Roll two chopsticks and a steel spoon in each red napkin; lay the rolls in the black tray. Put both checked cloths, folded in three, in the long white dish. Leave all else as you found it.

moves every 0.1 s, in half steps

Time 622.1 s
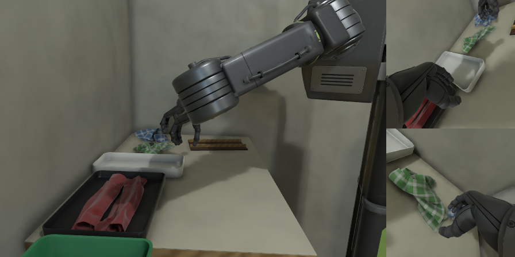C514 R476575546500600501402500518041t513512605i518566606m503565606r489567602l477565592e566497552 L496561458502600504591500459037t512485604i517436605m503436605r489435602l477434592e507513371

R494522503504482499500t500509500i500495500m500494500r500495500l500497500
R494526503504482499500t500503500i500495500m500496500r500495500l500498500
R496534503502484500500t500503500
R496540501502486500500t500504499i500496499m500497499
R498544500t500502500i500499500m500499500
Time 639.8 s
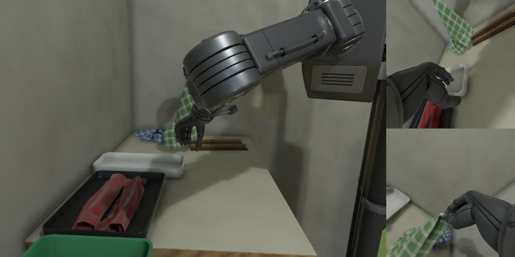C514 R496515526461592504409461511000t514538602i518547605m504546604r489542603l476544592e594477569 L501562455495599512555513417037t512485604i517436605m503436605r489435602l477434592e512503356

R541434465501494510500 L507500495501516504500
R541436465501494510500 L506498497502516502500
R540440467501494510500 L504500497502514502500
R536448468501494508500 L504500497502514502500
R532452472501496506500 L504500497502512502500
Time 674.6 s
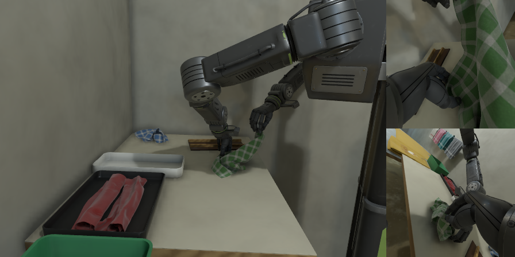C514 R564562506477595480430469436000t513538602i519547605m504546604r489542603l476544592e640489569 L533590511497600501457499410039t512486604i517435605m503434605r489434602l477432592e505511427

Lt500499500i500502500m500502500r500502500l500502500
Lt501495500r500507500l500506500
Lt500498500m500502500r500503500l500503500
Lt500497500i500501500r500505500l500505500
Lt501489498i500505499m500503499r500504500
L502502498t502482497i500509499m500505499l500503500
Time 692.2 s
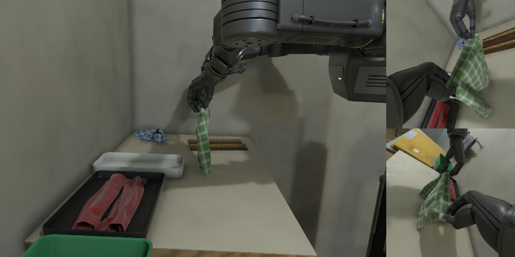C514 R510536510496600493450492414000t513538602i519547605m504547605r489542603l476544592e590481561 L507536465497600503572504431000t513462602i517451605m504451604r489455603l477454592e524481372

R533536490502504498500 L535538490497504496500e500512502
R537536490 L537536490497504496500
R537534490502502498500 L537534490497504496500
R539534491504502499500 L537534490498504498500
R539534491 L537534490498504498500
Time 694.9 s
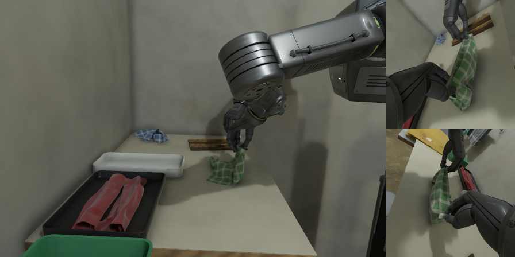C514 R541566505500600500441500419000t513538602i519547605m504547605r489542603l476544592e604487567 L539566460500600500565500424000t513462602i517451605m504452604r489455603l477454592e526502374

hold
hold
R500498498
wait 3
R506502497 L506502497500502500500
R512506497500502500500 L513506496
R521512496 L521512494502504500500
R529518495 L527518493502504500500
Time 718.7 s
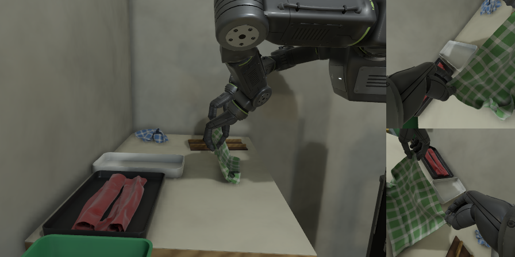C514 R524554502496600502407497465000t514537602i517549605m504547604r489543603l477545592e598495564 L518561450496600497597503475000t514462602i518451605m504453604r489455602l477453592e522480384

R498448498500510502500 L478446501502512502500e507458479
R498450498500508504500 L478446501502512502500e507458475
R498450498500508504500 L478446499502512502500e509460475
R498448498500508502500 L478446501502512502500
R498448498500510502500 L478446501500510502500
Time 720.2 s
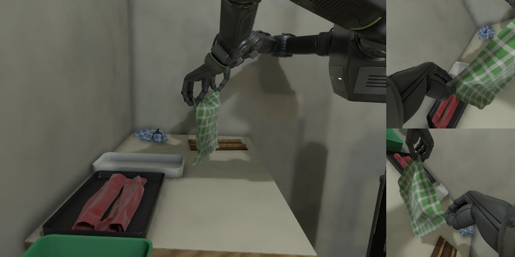C514 R522522500492600502402492484000t514537602i517549605m504547604r489543603l477544592e596482564 L502529452491600501588508453000t514462602i518451605m504453604r489455602l477453592e529457370

R500468496500506502500 L486468502500506502500
R500474496 L486472500
R500478496500504500500 L490478501502504500500
R500484496 L494484499
R502490498
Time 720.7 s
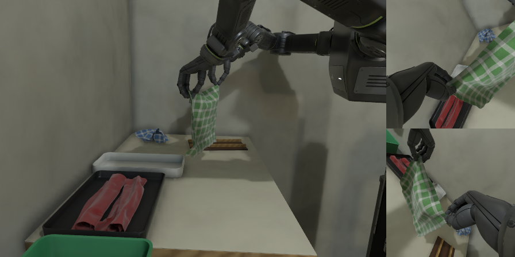C514 R522518500491600502401492487000t514538602i517549605m504546604r489543603l477544592e594480563 L499524453491600502586509450000t514462602i518451605m504453604r489455602l477453592e530455369

hold
hold
hold
hold
hold
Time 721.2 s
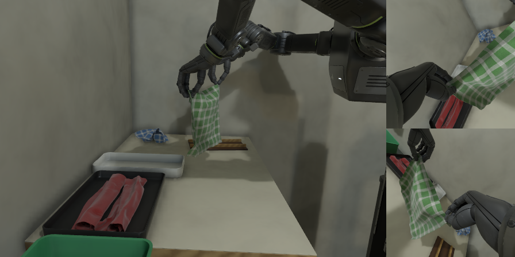C514 R522517500491600502401492487000t514538602i517549605m504546604r489543603l477544592e594480563 L499524452491600502586509450000t514462602i518451605m504453604r489455602l477453592e530455369

hold
hold
hold
hold
hold
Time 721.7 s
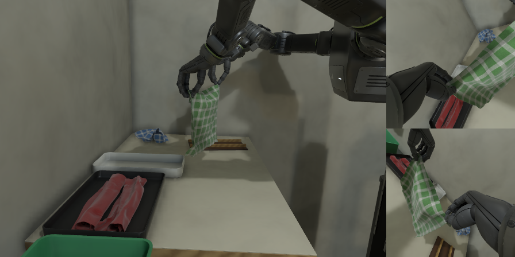C514 R522518500491600502401492487000t514538602i517549605m504546604r489543603l477544592e594480563 L499524452491600502586509450000t514462602i518451605m504453604r489455602l477453592e530455369

hold
hold
hold
hold
hold
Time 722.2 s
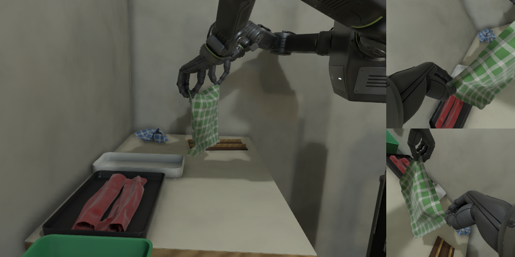C514 R522518500491600502401492487000t514538602i517549605m504546604r489543603l477544592e594480563 L499524452491600502586509450000t514462602i518451605m504453604r489455602l477453592e530455369

hold
hold
hold
hold
hold
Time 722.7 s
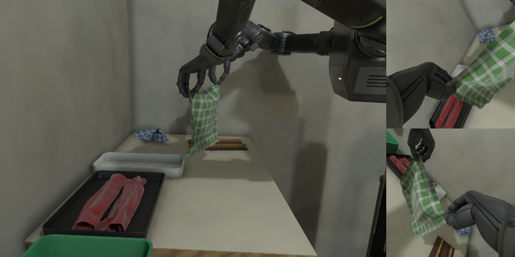C514 R522518500491600502401492487000t514538602i517549605m504546604r489543603l477544592e594480563 L499524452491600502586509450000t514462602i518451605m504453604r489455602l477453592e530455369

hold
hold
hold
hold
hold
hold
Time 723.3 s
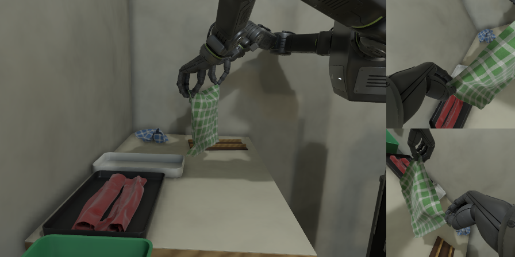C514 R522518500491600502401492487000t514538602i517549605m504546604r489543603l477544592e594480563 L499524452491600502586509450000t514462602i518451605m504453604r489455602l477453592e530455369

hold
hold
B500501499
B504505490
B510512474
B518520457
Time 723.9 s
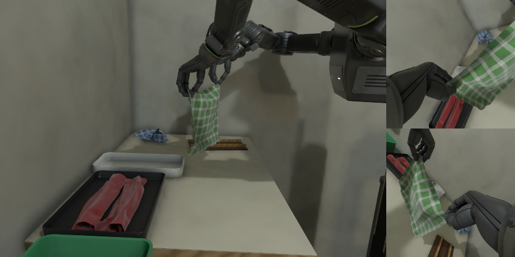C514 R523517502491600503401491490000t514538602i517549605m504546604r489543603l477544592e596480562 L498523456491600502584509447000t514462602i518451605m504453604r489455602l477453592e525455371

B523525445
B525528438
B525528439
B522524446
R508496499 B516518459
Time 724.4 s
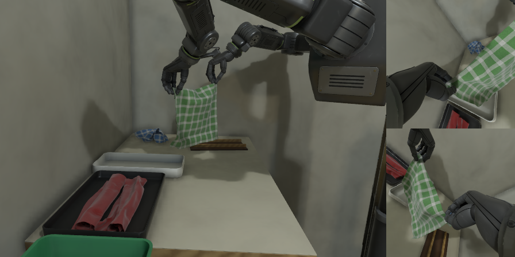C514 R520518514493600505401492512000t514538602i517549605m504546604r489543603l477544592e607480558 L486524474492600504571509430000t514462602i518451605m504453604r489455602l477453592e496455386

B509510476
hold
hold
hold
hold
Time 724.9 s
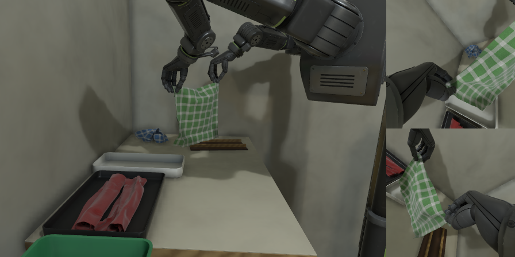C514 R522517517492600505402491516000t514538602i517549605m504546604r489543603l477544592e610480557 L486523478492600504568509427000t514462602i518451605m504453604r489455602l477453592e491455389

hold
hold
hold
hold
hold
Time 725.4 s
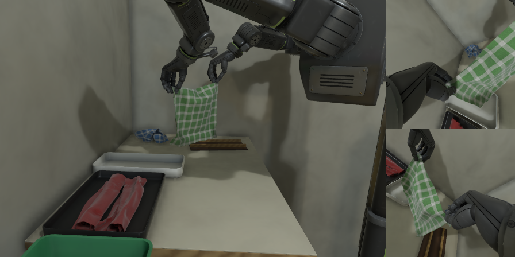C514 R522518517492600505402492516000t514538602i517549605m504546604r489543603l477544592e609480557 L486524478492600504568509427000t514462602i518451605m504453604r489455602l477453592e491455389

hold
hold
hold
hold
hold
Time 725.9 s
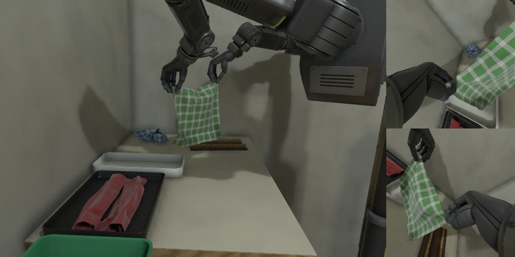C514 R522518517492600505402492516000t514538602i517549605m504546604r489543603l477544592e609480557 L486524479492600504568509427000t514462602i518451605m504453604r489455602l477453592e491455389

hold
hold
R502498498
hold
hold
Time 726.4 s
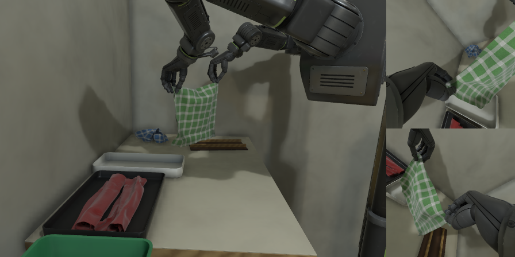C514 R522517517492600505402492516000t514538602i517549605m504546604r489543603l477544592e609480557 L486524478492600504568509427000t514462602i518451605m504453604r489455602l477453592e491455389

hold
hold
hold
hold
hold
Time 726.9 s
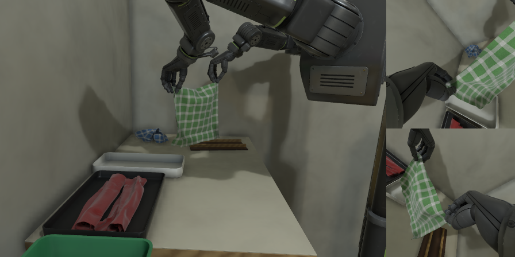C514 R522517517492600505402492516000t514538602i517549605m504546604r489543603l477544592e609480557 L486524478492600504568509427000t514462602i518451605m504453604r489455602l477453592e491455389

hold
hold
hold
hold
hold
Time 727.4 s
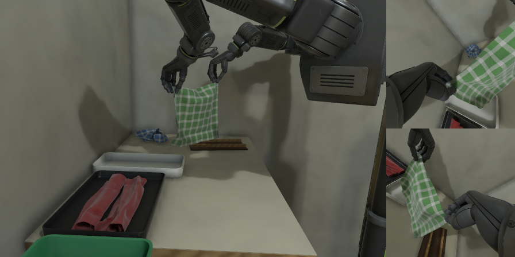C514 R522517517492600505402492516000t514538602i517549605m504546604r489543603l477544592e609480557 L486524478492600504568509427000t514462602i518451605m504453604r489455602l477453592e491455389

hold
hold
hold
hold
hold
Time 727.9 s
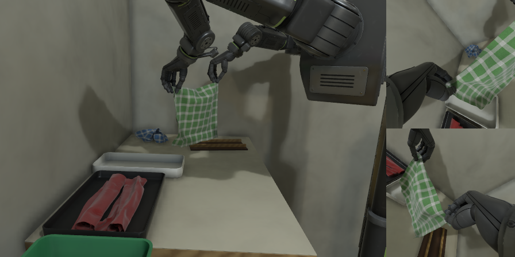C514 R522517517492600505402492516000t514538602i517549605m504546604r489543603l477544592e609480557 L486524478492600504568509427000t514462602i518451605m504453604r489455602l477453592e491455389

hold
hold
hold
hold
hold
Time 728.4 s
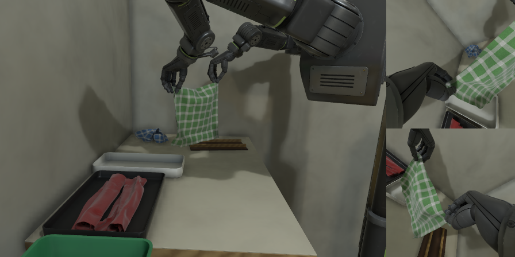C514 R522517517492600505402492516000t514538602i517549605m504546604r489543603l477544592e609480557 L486524478492600504568509427000t514462602i518451605m504453604r489455602l477453592e491455389

hold
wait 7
R499498494 L497498496500502500500
R495498489500502500500 L491498495500502502500
R492500483500504500500 L483498494500504504500
R489500478500506500500 L475498491500506504500
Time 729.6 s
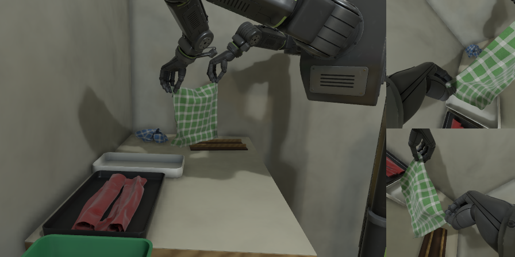C514 R521517516492600505402492517000t514538602i517549605m504546604r489543603l477544592e608480556 L485523478491600504567509427000t514462602i518451605m504453604r489455602l477453592e491455388

R483500474500508502500e463488491 L467500490500510504500
R480500467500510502500e455478488 L461500487497510506500
R477500461500512502500e446468483 L453500486497512508500
R473500456500514500500e440464481 L449498486497514508500
R471500456500514500500e437458474 L445498485499514508500e497516477
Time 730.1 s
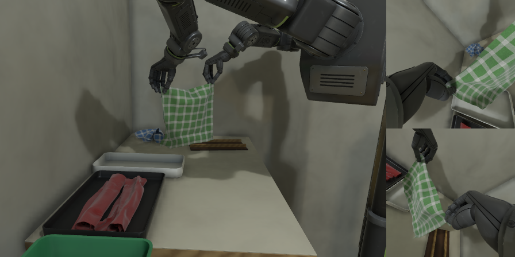C514 R517518510492600505403491523000t514538602i517549605m504546604r489543603l477544592e598475554 L476524476488599503562510422000t514462602i518451605m504453604r489455602l477453592e491456385

R469500454500514500500e435458470 L447500485499514508500e495526477
R469500454500512500500e438456466 L447500485499512508500e494526481
R471500454500512502500t501512495e438456462 L449502488499512508500
R471500454500514502500e440456460 L449500488499512508500
R471502456498514502500e441458454 L451502490499514508500
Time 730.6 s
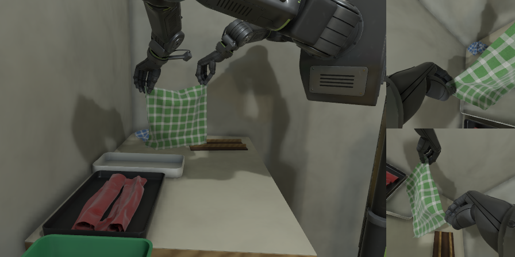C514 R510518500493600505406491533000t514538602i517549605m504546604r489543603l477544592e585466547 L465524474483598504553512416000t514462602i518451605m504453604r489455602l477453592e491460380

R471502456498514500500i499488496e442458451 L453502490499514508500e497516494
R471502456500514500500t501512494m500496499r500499500e444458447 L455502490499512508500e495524493
R471500454500514500500e447460443 L455502490499512508500e493522495
R469502454500514502500t501513494e449462441 L455502490499512508500e496516500
R469504454498512500500t501514494l500499500e451464438 L457504493499512506500
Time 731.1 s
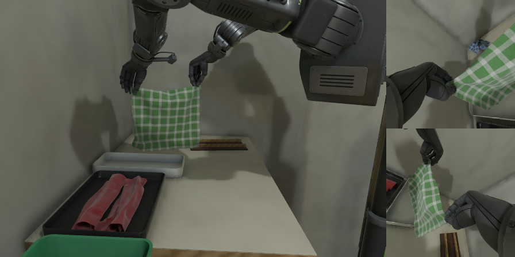C514 R502519490493600505410492544000t514537602i517548605m503545604r489542603l477544592e573457535 L453525471478597505543514411000t514462602i518451605m504453604r489455602l477453592e490463379

R469504456498512500500i500488496e453466436 L458504495499512506500
R471506458498514500500e456468432 L458506495499512506500
R471508458498514500500m500496498r500499500e458474432 L458508495499512508500
R469508456498514502500t501515493i500487495l500499500e459488437 L460510495499510508500
R469508456498514500500e458506445 L462510495499510506500
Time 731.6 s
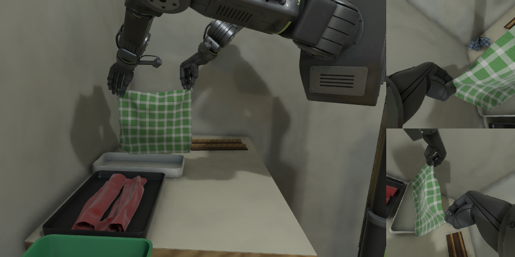C514 R495521480495600504415493552000t514537603i517548606m503545604r489542603l477543592e563450521 L443527470474596506534515407000t514462602i518451605m504453604r489455602l477453592e489465380

R469510458498514500500e457526454 L464510496501510506500
R471512458498512500500e459534459 L464510496501510506500
R473512460498512500500e462544465 L468512496501510506500
R474512465498510500500e467544470 L472510497499510506500
R478510469498510500500e471546474 L478508497499508506500
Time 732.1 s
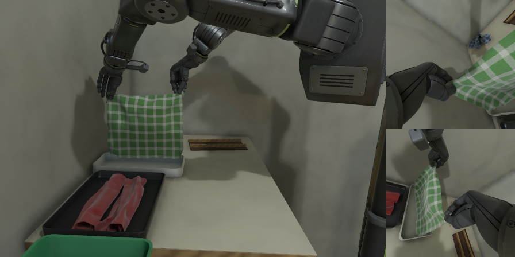C514 R488523472496600504420495560000t514537603i517548606m503544604r489541603l477542592e555457512 L435529469471595508526516405000t514462602i518451605m504453604r489455602l477453592e488469381

R483508476500508500500e476542479 L482508500500506504500
R488506482500506500500e482528480 L488504501
R492504487500504500500 L492504499500504502500
L498500500
R500500496
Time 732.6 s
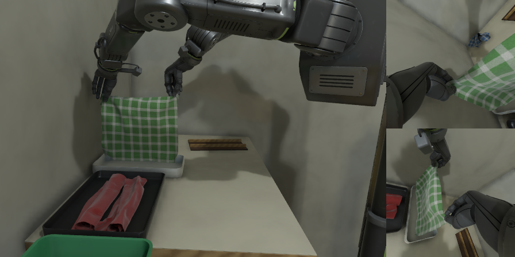C514 R485525468497600504423495564000t514537603i517548606m503544604r489541603l477542592e552462508 L431531469469595509523517404000t514462602i518451605m504453604r489455602l477453592e488473382

R502500498500500502500
R504498500
R504498500
hold
hold
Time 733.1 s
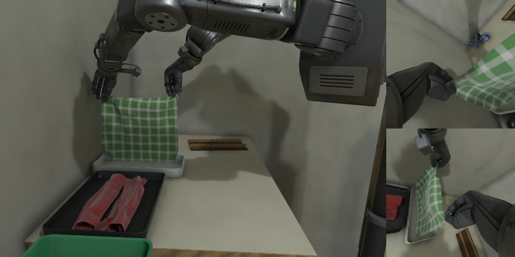C514 R485525467496600504423495564000t514537603i517548606m503544604r489541603l477542592e552462508 L431531469469595509522517404000t514462602i518451605m504453604r489455602l477453592e488473382

hold
R506498503 L508498503
hold
hold
L506496503
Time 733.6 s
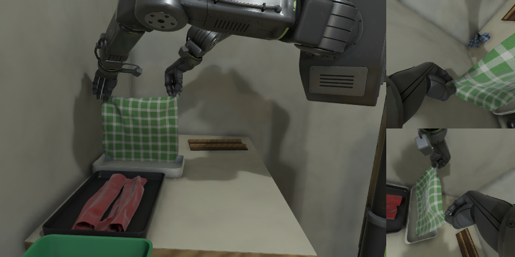C514 R485525468496600504423495564000t514537603i517548606m503544604r489541603l477542592e552462508 L431531469469595509522517404000t514462602i518451605m504453604r489455602l477453592e488473382

hold
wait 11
R504502500 L504502500
R504506500 L506506503
R504512500 L506510503
R502516500 L505514505
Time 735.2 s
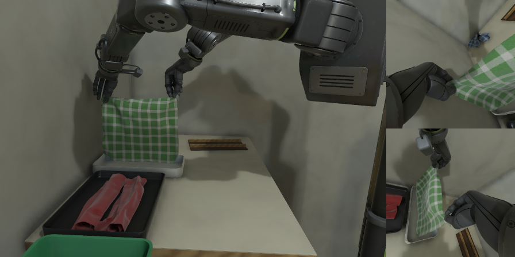C514 R485526468496600504423495564000t514537603i517548606m503544604r489541603l477542592e552462508 L432532470469595509522517404000t514462602i518451605m504453604r489455602l477453592e488473383

R502520502 L505518507
R502522502498502500500 L507522509
R501526504e495530505 L507526511
R503528506e495534507 L507528511
R503530510500500500500e497534510 L506528513
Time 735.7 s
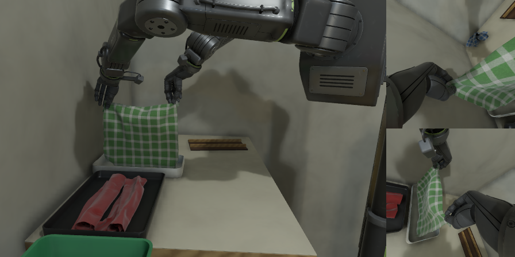C514 R485531468496600503424495565000t514537603i517548606m503544604r489541603l477542592e551467509 L432537471469595509522517404000t514462602i518451605m504453604r489455602l477453592e487475385

R503528512e499528510 L504528513
R504528515e501528512 L506528515
R504526517e502528514 L506526517
R506526521e504532519 L506524521
R505524523e504528517 L506524521
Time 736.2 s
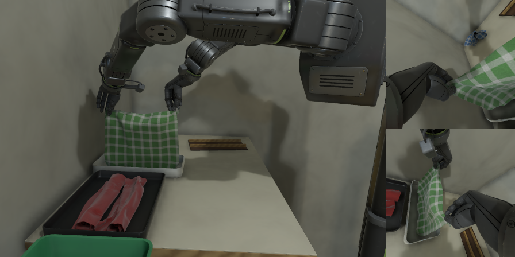C514 R485537471496600503424495564000t514537603i517548606m503544604r489541603l477542592e551473512 L432543475469595509522517404000t514462602i518451605m504453604r489455602l477453592e487478389

R505524525e504520515 L505522523
R505524527e504510513 L505522523
R505524525e503498506 L505522523
R505524525e503496506 L505522523
R505524525e503498506 L505524523
